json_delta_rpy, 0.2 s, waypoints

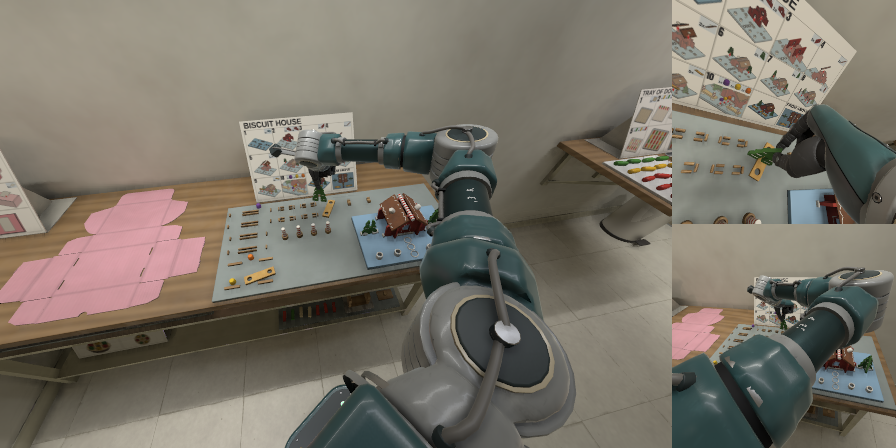R 589 -425 152, 3 -2 -100, 60 -80 3, 0, tips 15 35 125, 16 53 126, 6 44 66, -10 42 58, -22 41 53. Base. Head -43 49. Camera 111 -59 630, 48 -45 -75, -68 -73 0

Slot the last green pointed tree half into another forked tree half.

{"arm": {"position": {"x": -30.5, "y": -6.9, "z": 7.6}, "rotation": {"roll": 0.2, "pitch": 0.7, "yaw": -10.2}, "thumb": {"thumb_x": 0.8, "thumb_y": 6.8, "thumb_z": -2.3}, "index": {"index_x": 1.1, "index_y": -8.4, "index_z": -2.6}, "middle": {"middle_x": 0.0, "middle_y": 0.0, "middle_z": 0.4}, "ring": {"ring_x": -0.2, "ring_y": -0.5, "ring_z": 0.6}, "little": {"little_x": 0.3, "little_y": 0.0, "little_z": -0.1}}, "head": {"pan": 0.1, "tilt": 0.0}}
